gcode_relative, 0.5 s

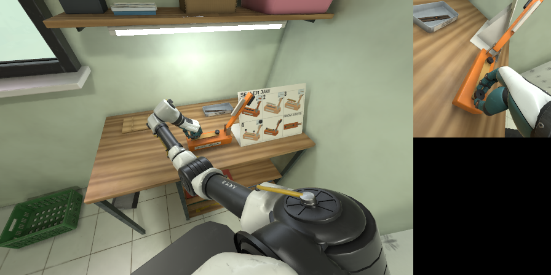R 560 -297 883, 0 0 -100, -34 -94 0, 19, tips 16 29 124, 24 63 125, 6 63 124, -10 43 56, -22 42 51. Base. Head -34 45. Camera 79 -48 1449, 56 -39 -73, -56 -83 2

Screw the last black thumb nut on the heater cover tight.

G91 G1 X0.0 Y0.7 Z-0.4 A0.3 B-0.3 C33.3 S28.8
M100 (thumb) -2.1 -23.6 5.5
M100 (index) 1.9 15.8 2.9
M100 (middle) 0.1 12.5 3.0
